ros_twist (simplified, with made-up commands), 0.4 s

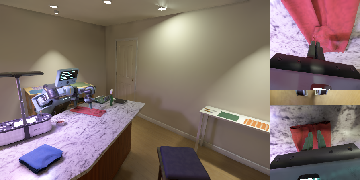R 349 -9 60, -1 7 -100, -20 98 7, 15. L 604 -33 68, 31 -17 -94, 47 89 -1, 5. Base. Camera 1608 -1334 727, -32 92 -25, 94 34 5

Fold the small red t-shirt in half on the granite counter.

right_twist: {linear: {x: 0.003, y: -0.018, z: 0.006}, angular: {x: 0.00, y: 0.00, z: -0.23}}
right_gripper: {position: 0.020}
left_twist: {linear: {x: -0.024, y: 0.043, z: 0.010}, angular: {x: 0.00, y: 0.00, z: -0.14}}
left_gripper: {position: 0.011}
cmd_vel: {linear: {x: 0.000, y: 0.000}, angular: {z: 0.000}}
